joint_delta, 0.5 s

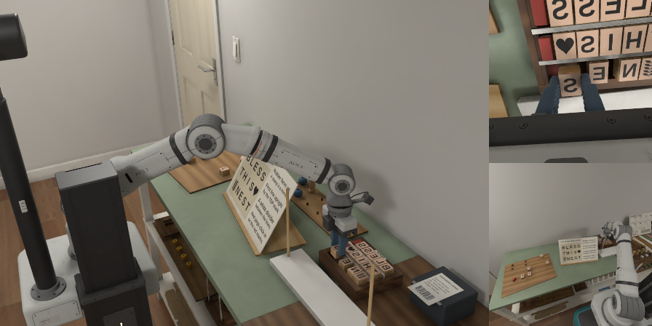R joints 118 58 60 0 62 -25, -268 -624 76, -1 0 -100, -100 4 1, 27. Torso joints 546. Base. Camera -1253 73 978, 82 -35 -46, -42 -91 -5

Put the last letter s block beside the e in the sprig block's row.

R499513494500492501473 B500500500
